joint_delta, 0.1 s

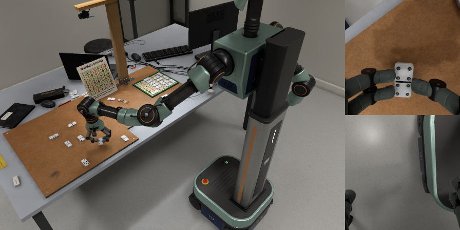R joints -46 10 78 14 -31 -89, 2 -309 447, 0 0 -100, 9 100 0, 126, tips 0 -75 146, 12 74 147, -12 74 147. L joints 25 51 57 47 -96 -150, 447 626 789, -5 -6 -100, 58 81 -8, 18, tips 0 19 129, 12 -16 131, -12 -16 131. Torso joints 656. Base. Camera -555 1026 1793, 57 -51 -64, -69 -73 -3

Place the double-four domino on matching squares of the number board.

L500500500501500501485t500496498i500502499m500503499 B500500497
